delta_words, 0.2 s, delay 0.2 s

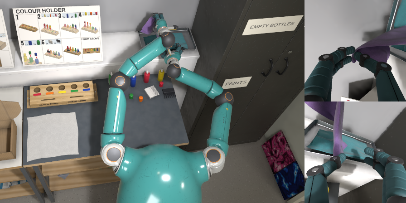R 248 1293 1223, 4 33 94, 87 -47 13, 39, tips 0 -29 145, 12 27 147, -12 27 146. L 148 1151 1286, -18 33 93, 6 94 -33, 0, tips 0 6 144, 12 -8 146, -12 -14 146. Base. Camera 1526, 9 83 55, 99 -11 0

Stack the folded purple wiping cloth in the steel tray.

R left 7 near 12 tipnear 1 tipleft 3 open 8t500496500i500504500m500504500 L right 0 open 1t500499500i500502499m500500500 B500500500
